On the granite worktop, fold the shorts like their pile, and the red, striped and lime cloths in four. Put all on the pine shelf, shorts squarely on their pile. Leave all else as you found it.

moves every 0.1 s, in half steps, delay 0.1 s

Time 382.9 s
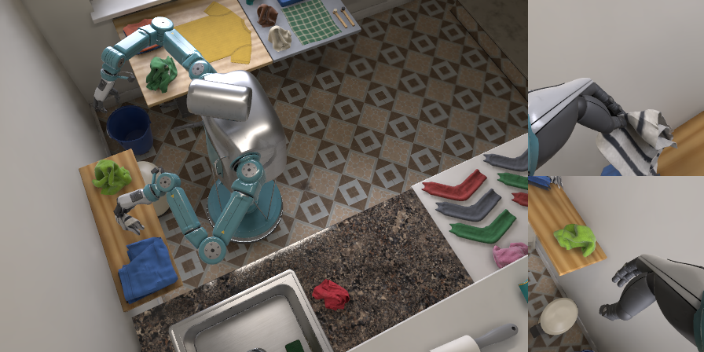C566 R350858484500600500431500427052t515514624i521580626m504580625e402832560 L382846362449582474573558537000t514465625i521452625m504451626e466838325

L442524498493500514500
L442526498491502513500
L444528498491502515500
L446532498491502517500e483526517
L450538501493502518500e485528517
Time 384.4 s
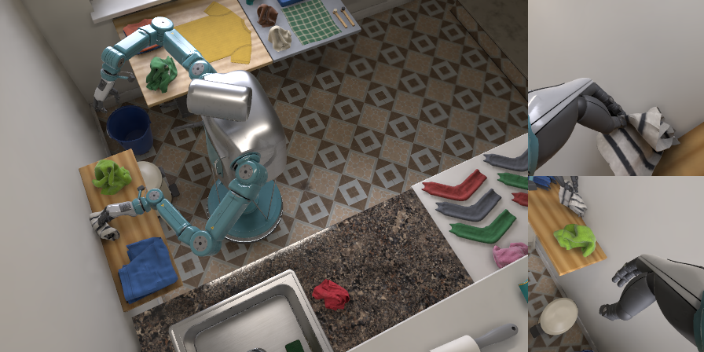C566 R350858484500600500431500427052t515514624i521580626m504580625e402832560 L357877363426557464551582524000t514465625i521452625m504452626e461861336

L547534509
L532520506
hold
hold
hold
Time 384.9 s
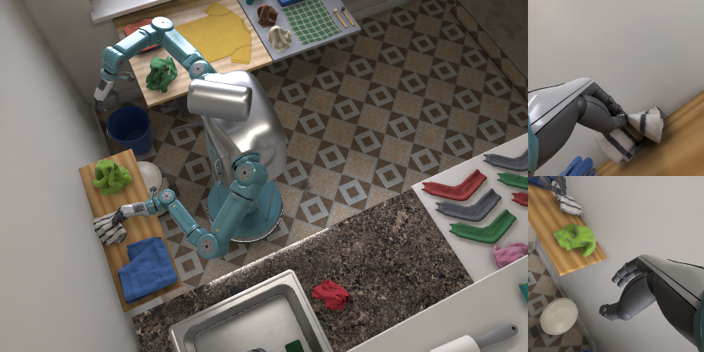C566 R350858484500600500431500427052t515514624i521580626m504580625e402832560 L365883365426557464551582525000t514465625i521452625m504452626e465864336

hold
L520504501e509496493
L540510507
L550512507502502498500
L550514507
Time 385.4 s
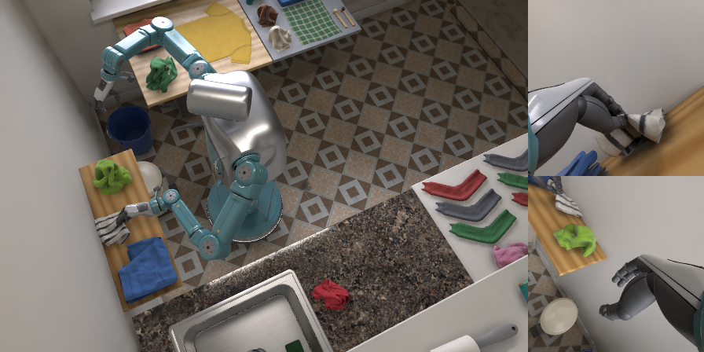C566 R350858484500600500431500427052t515514624i521580626m504580625e402832560 L372884366426558465552582525000t514465625i521452625m504452626e468865334

L548514507500500500500
L548516507
L547516509e524506494
L546516507e522504493
L528512504
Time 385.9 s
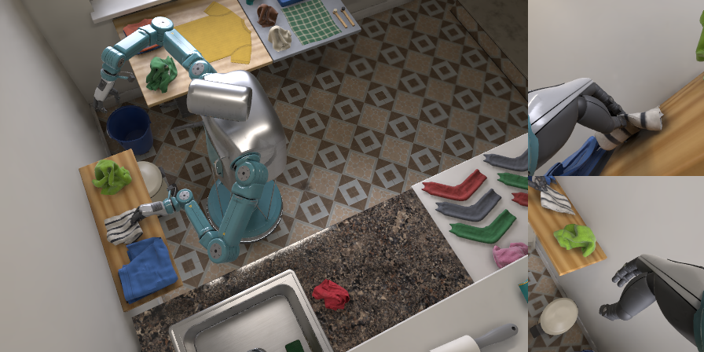C566 R350858484500600500431500427052t515514624i521580626m504580625e402832560 L384888368426558465552582525000t514465625i521452625m504452626e475867332

hold
L500500500
hold
hold
L510508503500500498500
L522518503
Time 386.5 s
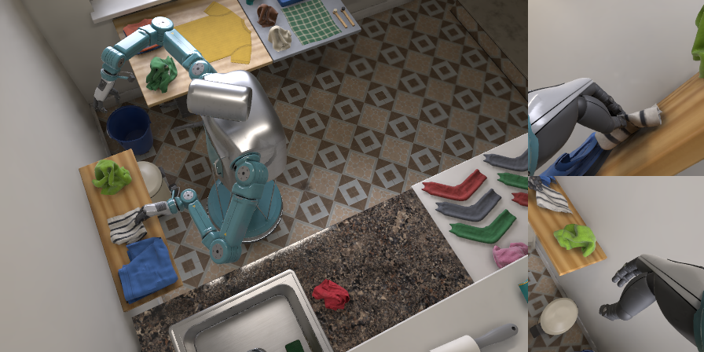C566 R350858484500600500431500427052t515514624i521580626m504580625e402832560 L386889368426558465552582525000t514465625i521452625m504452626e476867332

L530522506500500498500
L530520508502500496500
L529516510502500494500
L527514510502500494500
L518508505
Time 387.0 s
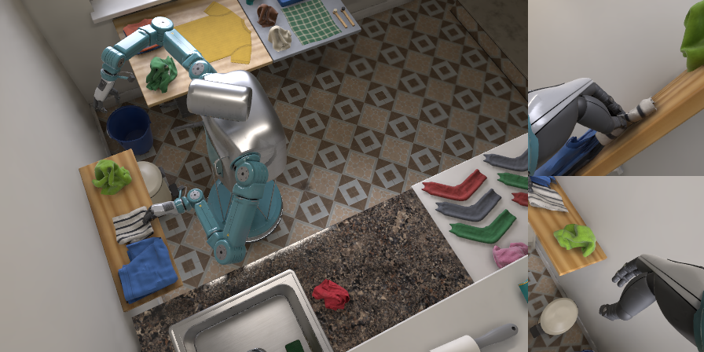C566 R350858484500600500431500427052t515514624i521580626m504580625e402832560 L393894370428561466555579526000t514465625i521452625m504452626e480869332

hold
hold
L500500500
hold
L496490498503500492500
L488474495509500481500e485472487
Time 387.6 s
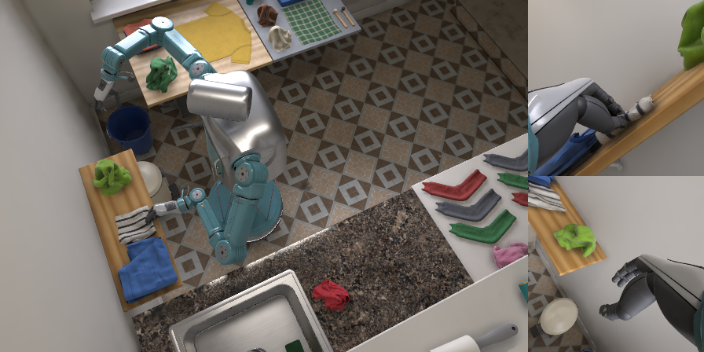C566 R350858484500600500431500427052t515514624i521580626m504580625e402832560 L395895370429562466556578527000t514465625i521452625m504452626e481870332

L484458493514500473500e477460482
L486450495514500469500e477456482
L492450497514500469500e477456484
L496450500514500469500
L498452500514500469500
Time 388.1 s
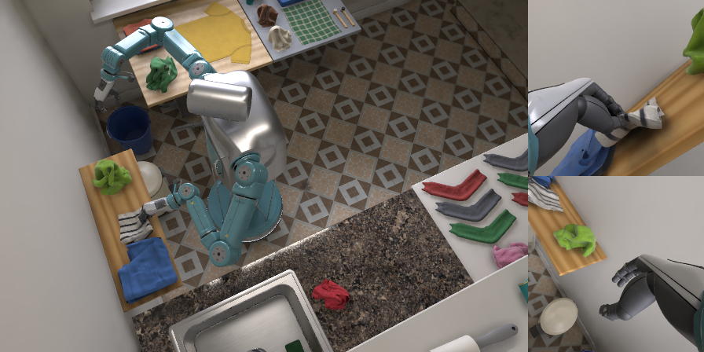C566 R350858484500600500431500427052t515514624i521580626m504580625e402832560 L392883369449583475574556536000t514465625i521452625m504451626e475859328

L500452502516500469500
L504452502516500467500
L508452503516500467500
L510456505514500469500
L512464505514500469500e476458500
